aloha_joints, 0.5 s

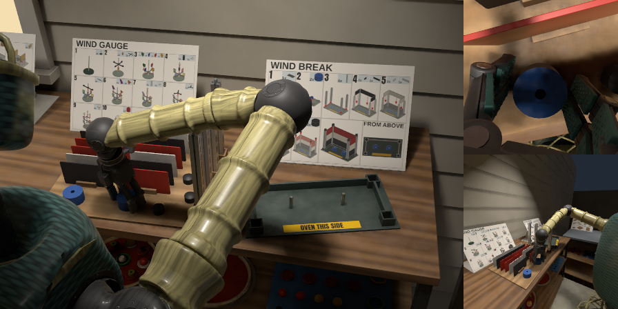R joints 107 7 72 113 93 73 -61, 551 188 32, 13 -3 -99, -26 -97 0, 69. Torso joints 515. Base. Camera -322 -611 1040, 70 38 -61, 45 -89 -3
[1.871, 0.128, 1.254, 1.971, 1.620, 1.270, -1.072, 0.62, 0.515, 0.000, 0.000, 0.000]

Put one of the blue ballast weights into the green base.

[1.870, 0.128, 1.252, 1.971, 1.618, 1.268, -1.071, 0.26, 0.515, 0.000, 0.000, 0.000]
